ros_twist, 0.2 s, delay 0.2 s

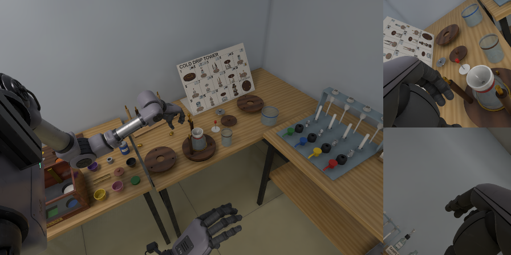R 399 -185 339, 87 -8 -49, 50 20 84, 96, tips 15 -12 123, 26 105 124, 5 106 125, -16 106 122, -40 102 103. L 515 385 197, 1 1 -100, -95 -30 -1, 36, tips 15 -22 124, 23 -72 125, 5 -73 125, -11 -40 66, -27 -38 60. Base. Camera 267 -386 925, 28 67 -69, 88 -47 -10

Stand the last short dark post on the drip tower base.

right_twist: {linear: {x: 0.000, y: 0.000, z: 0.000}, angular: {x: 0.00, y: 0.00, z: 0.00}}
right_gripper: {position: 0.096}
right_thumb: {thumb_x: 0.000, thumb_y: 0.000, thumb_z: 0.000}
right_index: {index_x: 0.000, index_y: 0.000, index_z: 0.000}
right_middle: {middle_x: 0.000, middle_y: 0.000, middle_z: 0.000}
right_ring: {ring_x: 0.000, ring_y: 0.000, ring_z: 0.000}
right_little: {little_x: 0.000, little_y: 0.000, little_z: 0.000}
left_twist: {linear: {x: -0.079, y: 0.211, z: -0.003}, angular: {x: -0.02, y: 0.01, z: 0.41}}
left_gripper: {position: 0.036}
left_thumb: {thumb_x: 0.000, thumb_y: 0.000, thumb_z: 0.000}
left_index: {index_x: 0.000, index_y: 0.000, index_z: 0.000}
left_middle: {middle_x: 0.000, middle_y: 0.000, middle_z: 0.000}
left_ring: {ring_x: 0.000, ring_y: 0.000, ring_z: 0.000}
left_little: {little_x: 0.000, little_y: 0.000, little_z: 0.000}
cmd_vel: {linear: {x: 0.000, y: 0.000}, angular: {z: 0.00}}
